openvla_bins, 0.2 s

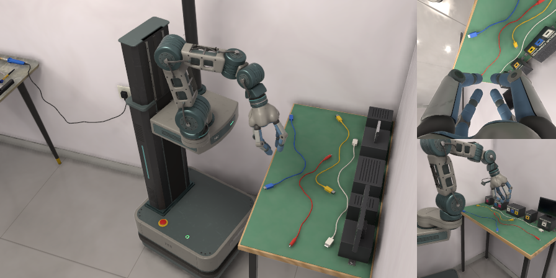R 222 28 1682, 33 89 31, 69 0 -72, 31, tips 0 -25 157, 25 0 157, 0 25 157, -25 0 157. Camera 1401, -6 -74 -67

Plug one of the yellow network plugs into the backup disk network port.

144 125 131 120 116 126 49 128 128 128 128 128 128 128 128 128 128 128 128
